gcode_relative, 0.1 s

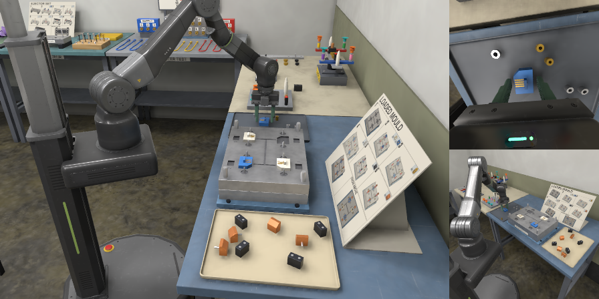R 656 134 24, 0 0 -100, 90 -43 0, 53. Base. Camera 104 -1207 687, 23 84 -49, 96 -28 -2

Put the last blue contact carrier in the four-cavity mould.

G91 G1 X0.0 Y0.0 Z0.0 A0.0 B0.0 C0.0 S28.0
